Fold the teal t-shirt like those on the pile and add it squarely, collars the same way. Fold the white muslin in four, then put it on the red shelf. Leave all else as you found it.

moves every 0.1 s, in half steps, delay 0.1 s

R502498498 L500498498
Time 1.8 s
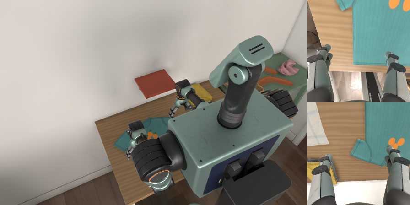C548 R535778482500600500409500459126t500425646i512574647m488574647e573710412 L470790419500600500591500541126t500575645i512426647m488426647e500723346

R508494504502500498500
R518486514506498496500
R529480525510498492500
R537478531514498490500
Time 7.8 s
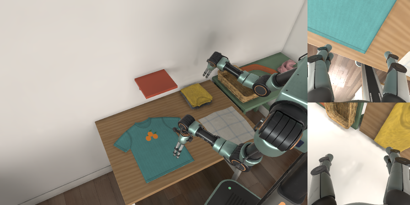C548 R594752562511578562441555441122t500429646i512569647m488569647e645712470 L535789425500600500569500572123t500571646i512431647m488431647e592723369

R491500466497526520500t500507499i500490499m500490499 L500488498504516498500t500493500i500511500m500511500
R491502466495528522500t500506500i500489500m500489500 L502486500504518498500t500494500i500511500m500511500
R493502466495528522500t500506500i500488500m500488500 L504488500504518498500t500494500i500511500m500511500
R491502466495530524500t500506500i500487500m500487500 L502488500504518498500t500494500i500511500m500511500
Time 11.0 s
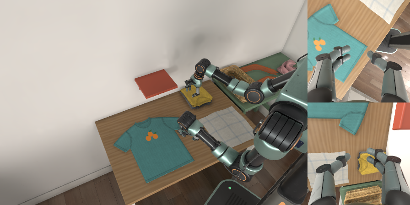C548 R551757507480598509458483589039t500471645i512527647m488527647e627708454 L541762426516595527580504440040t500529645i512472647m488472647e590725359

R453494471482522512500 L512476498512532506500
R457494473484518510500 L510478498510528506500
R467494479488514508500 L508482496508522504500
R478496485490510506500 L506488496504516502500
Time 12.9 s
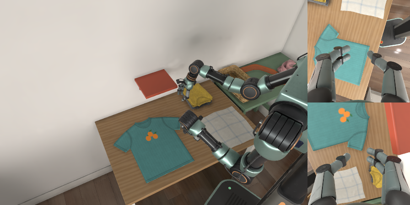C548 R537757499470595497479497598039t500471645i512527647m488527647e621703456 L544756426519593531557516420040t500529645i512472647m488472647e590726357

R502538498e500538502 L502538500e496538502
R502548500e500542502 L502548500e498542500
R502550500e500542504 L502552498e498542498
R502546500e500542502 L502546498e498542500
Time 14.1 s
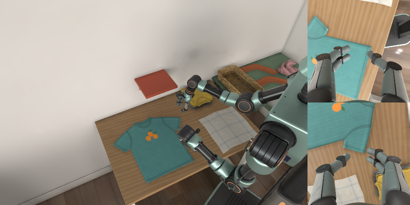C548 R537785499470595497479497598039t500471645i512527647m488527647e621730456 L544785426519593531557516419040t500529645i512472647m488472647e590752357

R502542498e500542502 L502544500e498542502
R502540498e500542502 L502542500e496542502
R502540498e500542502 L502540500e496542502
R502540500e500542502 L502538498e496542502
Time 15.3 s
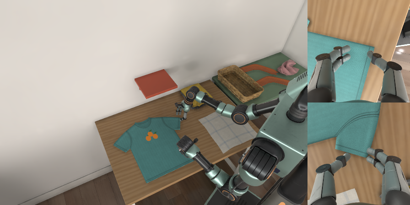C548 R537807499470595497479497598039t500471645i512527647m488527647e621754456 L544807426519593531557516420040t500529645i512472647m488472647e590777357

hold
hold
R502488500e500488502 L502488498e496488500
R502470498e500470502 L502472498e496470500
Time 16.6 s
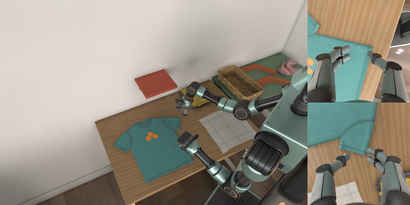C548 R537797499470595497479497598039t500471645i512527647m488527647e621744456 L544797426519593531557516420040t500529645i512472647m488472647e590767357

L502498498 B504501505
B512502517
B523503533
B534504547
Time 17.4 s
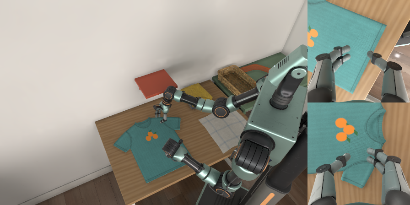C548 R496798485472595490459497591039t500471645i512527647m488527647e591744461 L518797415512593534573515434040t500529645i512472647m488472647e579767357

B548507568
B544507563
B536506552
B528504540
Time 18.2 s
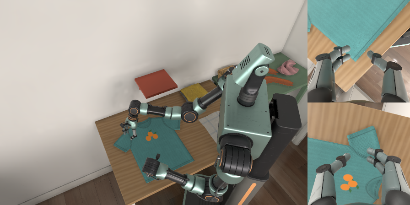C548 R451798455475595484437497577039t500471645i512527647m488527647e545744455 L490797393503593537588515455040t500529645i512472647m488472647e563767353

hold
hold
hold
hold
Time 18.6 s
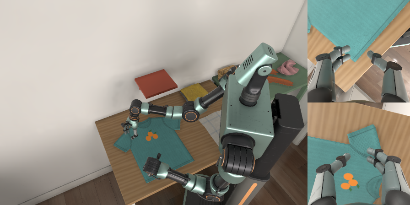C548 R452798455475595484437497577039t500471645i512527647m488527647e546744456 L491797393502593536588516454040t500529645i512472647m488472647e563767353

hold
hold
hold
R502498506502496500500 L502500502500498500500
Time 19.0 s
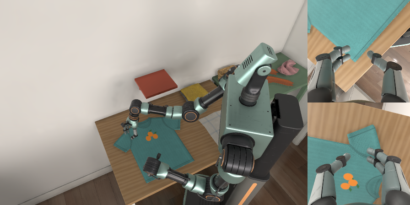C548 R452797455475595484437497577039t500471645i512527647m488527647e546744456 L491797393502593536588516454040t500529645i512472647m488472647e563767353

R502500512504490500500 L502500502500496500500
R504500516506486500500 L504500502500494500500
R506500516508484500500 L504500502502494500500
R506500518508480500500 L506502504502492500500
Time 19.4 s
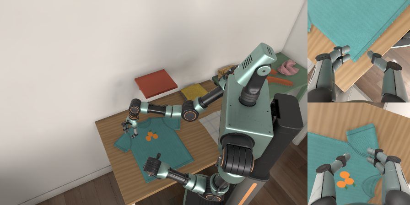C548 R452798458476596485431494572039t500471645i512527647m488527647e545744457 L491798394501593537589516457040t500529645i512472647m488472647e564767353

R505500520510480500500 L504502502502492500500
R505502522510478500500 L504502504502492500500
R505504522510476500500 L504502504502490498500
R505504524512476500500 L506504504502490498500
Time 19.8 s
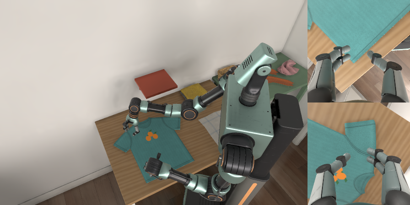C548 R453799462478597488420490560039t500471645i512527647m488527647e545743459 L492798394499592538592516463040t500529645i512472647m488472647e566767353

R505504524512474500500 L506506504502490500500
R503504522512472498500 L506506504500490500500
R503504524514472498500 L504506504500488500500
R503506524514472500500 L504508504502488500500
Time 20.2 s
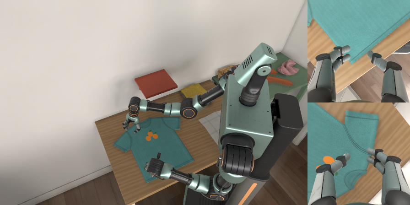C548 R453800467481598493410486541039t500471645i512527647m488527647e544743461 L492800395497592539594515470040t500529645i512472647m488472647e568767354

R505510524514470500500 L504510502502488500500
R505510522514470500500 L506510502502488498500
R503508520514470500500 L506510502502488498500
R503510520514470500500 L504510502502488500500
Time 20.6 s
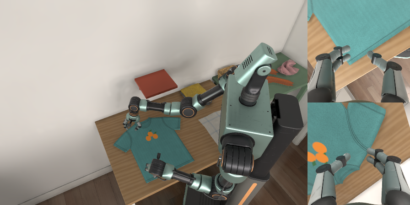C548 R454802473482598499403482519039t500471645i512527647m488527647e543742462 L493802396495592540597515479040t500529645i512472647m488472647e571767354

R503512520514468500500 L504512502502488500500
R504512518514470498500 L504512502502488500500
R502512518514470498500 L504514502502488500500
R500512516512470500500 L504514502502488500500
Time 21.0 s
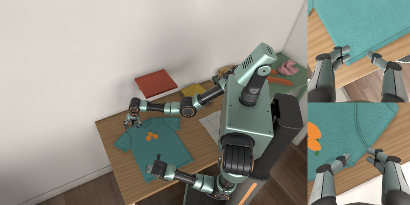C548 R454805477482598505402482495039t500471645i512527647m488527647e543742463 L493805397491591540598515488040t500529645i512472647m488472647e574767355

R502514514512472500500 L504514502502488498500
R502514512514472500500 L502514502502490498500
R502514512514474500500 L504514500502490500500
R502512510512474500500 L504514500502490500500
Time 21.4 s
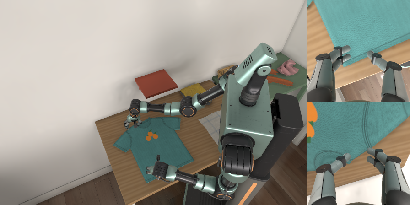C548 R453809480480598510405484472039t500471645i512527647m488527647e543742463 L493809397489591541599514497040t500529645i512472647m488472647e576767355

R502512508510476500500 L502512500502490500500
R502512508510478500500 L502512500502490500500
R500512508510480500500 L502512500502492500500
R500512506508480500500 L502512500500494500500
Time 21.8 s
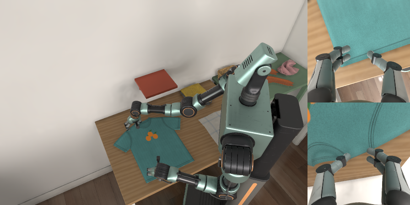C548 R453812482478597514412487455039t500471645i512527647m488527647e544743463 L494812397486590541599513504040t500529645i512472647m488472647e579767354

R500510506508482500500 L502510500500494500500
R502508504508486500500 L502510500500494500500
R502506502506488500500 L502508500502494500500
R502502500
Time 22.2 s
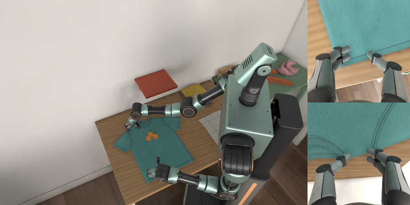C548 R453814483477596517418490444039t500471645i512527647m488527647e544743463 L493814397484590541599513509040t500529645i512472647m488472647e580766354

hold
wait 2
R502498500
R502500500 L502500500
L502502502
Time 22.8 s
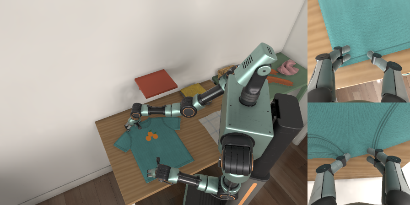C548 R453815484477596517419490442039t500471645i512527647m488527647e544743463 L493815397484590541599513510040t500529645i512472647m488472647e580766354

R502500500 L502504502
R500500502 L500504502
R500500502 L500504502
R502500500 L500504502
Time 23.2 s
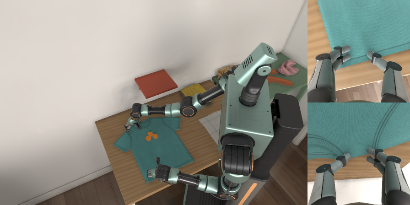C548 R452815484476596517419490442039t500471645i512527647m488527647e544743464 L493816398484590541599513510040t500529645i512472647m488472647e580766354

R502502498 L500504504
L502504504
R502500500 L502504502
R502500502 L502506502
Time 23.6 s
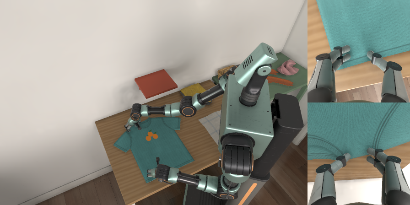C548 R452816484476596517419490442039t500471645i512527647m488527647e543742464 L493817398484590542599513510040t500529645i512472647m488472647e580766355

R500502502
Lt500501501
R500502500
hold
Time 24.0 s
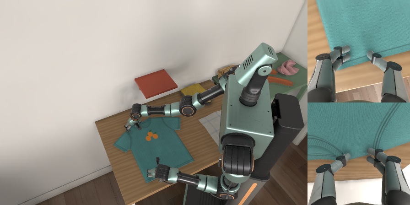C548 R452817484476596517419490442039t500471645i512527647m488527647e543741464 L493817398484590542599513509039t500528645i512472647m488472647e579766355

hold
Lt500501501
R500502500
hold
R502504502 Lt500502501
R502504502
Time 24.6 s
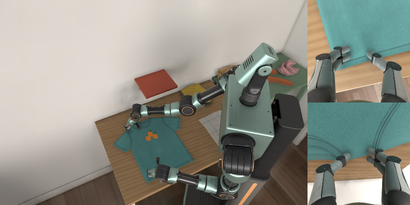C548 R452817484476596517419491442039t500471645i512527647m488527647e542741464 L493817398484590542599513509039t500528645i512472647m488472647e579766355

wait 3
Rt500499501
hold
Lt500503502
hold
hold
Rt500505499i500496499m500496499 L502506502t500494499i500505499m500505499
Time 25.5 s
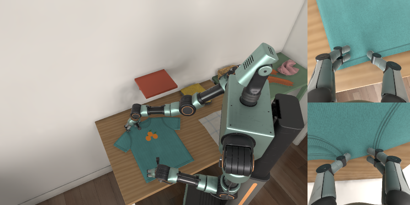C548 R452817484477596517419491442038t500471646i512527647m488527647e542741465 L493816398484590542599513509040t500528646i512472647m488472647e579766355

Rt500516495i500487496m500487496 Lt500480493i500515496m500515496
R502506500t500526490i500479493m500479493 Lt500469486i500524492m500524492
Rt500525490i500480493m500480493 L502502500t500473488i500521493m500521493
Rt500513496i500488497m500489497 L502500498t500488496i500512497m500512497
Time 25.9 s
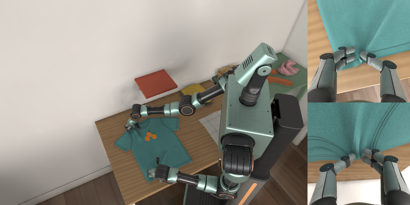C548 R452818484477596517419491442007t500489640i512513643m488513643e542741465 L493817399484590541599513510002t500507638i512488642m488488642e579766355

R502498500t500500503i500498502m500498502 L502500500t500502504i500501502m500502502
Rt500494505i500501503m500503504 L502502502t500509507i500496504m500496504
R502500502t500493505i500502503 L502504502t500512507i500493504m500493504
R502504502m500503502 L500506502t500510506m500493504
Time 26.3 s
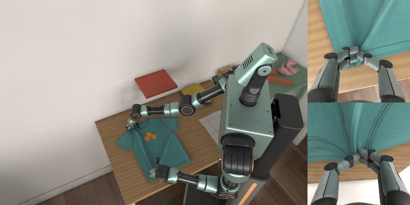C548 R452818484476596517419490442000t500493641i512508643m488509644e542741465 L493818399484590542599513510000t500505640i512492643m488493642e580766355

Rt500496503i500503503 L500508502t500505503i500496502
Rt500496502m500502501 L500506502
Rt500496502i500504502m500502501
Ri500504502 Lt500502501
Rm500501501
Rt500497502m500501501 Lt500503502i500499501
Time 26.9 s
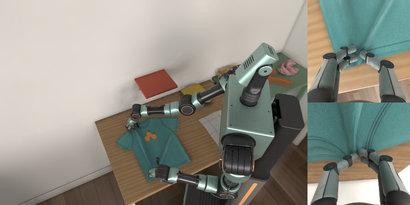C548 R452818484476596517419490442004t500489643i512508644m488512646e541740465 L493817399484590541599514510005t500511644i512486646m488492643e579766356

Ri500505503 Lm500493504
Rt500496502
hold
R502506500t500497501i500504502 Lm500494503
hold
Rt500496501i500505502m500501500 Lt500504501i500499500m500493503
Rt500493501i500508502m500504500 L502506500t500507501i500497500m500491503
R504504500t500491501i500511502m500507500 Lt500509501i500495500m500489503
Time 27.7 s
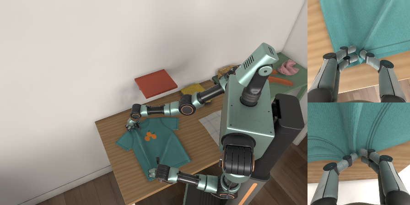C548 R452817484476596517419490442006t500488644i512509645m488513646e541740465 L493817399484589541599514510006t500512644i512485647m488491643e579766356

R504504500t500491502i500511502 Lt500509501i500495500m500489503
Rt500492502i500510502 Lt500509502m500488503
Rt500493502i500508502 Lt500509502m500488503
Rt500493502i500507501 Lt500509503m500488504
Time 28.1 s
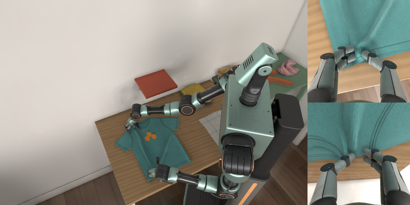C548 R452817484476596517419490442020t500482644i512518646m488519646e542740465 L493817399484589542599514510017t500516644i512481647m488485645e579766356

Rt500493502i500506501 Lt500510503m500489504
Ri500504501 Lt500510503
Rt500493502 Lt500510503m500491503
Rt500499501i500499500m500498500
Rt500505499i500494499m500495499 Lt500509503
Rt500510497i500491497m500492497 Lt500509503
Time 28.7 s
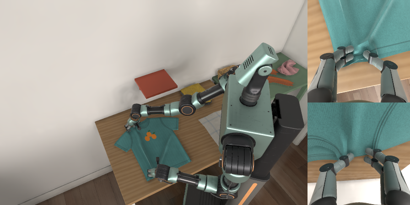C548 R452817484476596517419490442024t500480645i512523647m488519646e542740465 L493817399483589542599514510023t500520645i512480647m488479647e579766355

Rt500510497i500491498m500492498 Lt500510503
Rt500505499i500495499m500496499 Lm500494501
Rt500505498i500494499m500495499 Lt500501500i500502499m500502499
Rt500512495i500489497m500490497 L506508500t500485495i500512496m500516495
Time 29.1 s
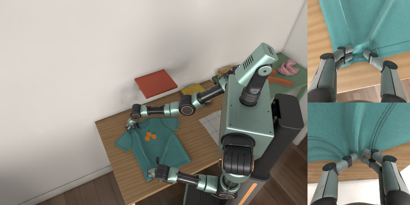C548 R452818484476596517419490442007t500489642i512515644m488512644e542740465 L492817399483589542599514510025t500520645i512480647m488476648e579766355

R504504502t500511496m500491497 Lt500473487i500521491m500526490
Rt500506499i500493499m500495499 Lt500469483i500524489m500528488
R504504500t500499502i500498501m500499501 Lt500479489i500517493m500521492
R504504500t500497503i500500502m500502502 Lt500492497i500507499m500512496
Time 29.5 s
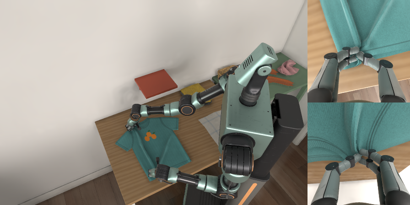C548 R451818484476596517419490442000t500497640i512509643m488505643e542740465 L493818399484590542599513510000t500501637i512496640m488492642e580766355

Rt500496503i500501502m500502502 L502504500t500498501i500501502m500508499
Rt500496503i500502502m500502502 L502506500t500502503i500498503m500504500
Rm500502501 Lt500505504i500496503m500502501
Rt500497502 L502508502t500506504i500496502m500501501
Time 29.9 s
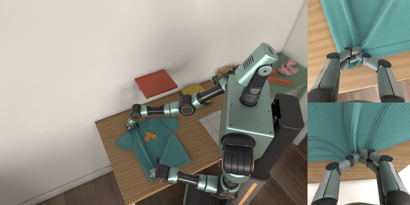C548 R452818484476596517419490442000t500493643i512509644m488508645e542740465 L493817399483589542599514510000t500501639i512496643m488492644e580766355

Rm500501501 Lt500506504i500496502m500500501
Ri500502502 L502508500t500506504i500496502m500499502
Rt500498501i500503502 Lt500504502m500498502
Li500498501
Lt500502501
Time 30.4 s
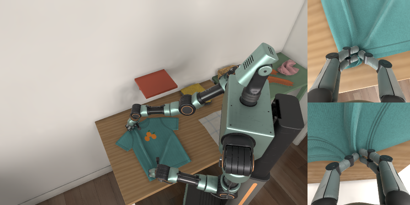C548 R452817484476596517419490442000t500492644i512509644m488509646e541740465 L493817399483589541599514510000t500509644i512491646m488493644e579766356

Lt500502501
Li500499500
Rt500503498i500499500m500496498 L504506500t500496499i500503499m500501501
R504504500t500514493i500491497m500488495 Lt500486493i500511495m500509497
Rt500524485i500482492m500480489 Lt500476485i500520490m500517492
Rt500525483i500479489m500479488 Lt500474482i500521488m500521489
Rt500521486m500482490 Lt500476484i500517491m500521490
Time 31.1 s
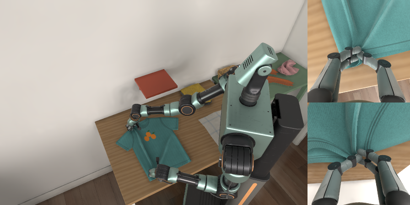C548 R451818484476596517419490442000t500500640i512504643m488501643e542740465 L492817399483589541599514510000t500504642i512499642m488494643e579766355

Ri500483491
R504502500i500484492
hold
L504506500
R502504502m500484491 Lm500521490
hold
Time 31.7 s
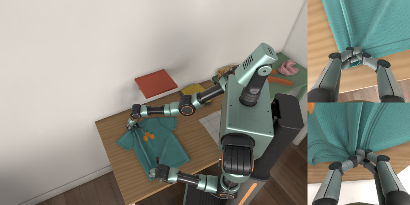C548 R452818484476596517419490442000t500502640i512502642m488499642e542740465 L492817399483589541599514510000t500502641i512500642m488494643e580766355

hold
Ri500484492
R504502502
R504496500 L504500498
R504488498500500502500t500520486i500484491 L504492498
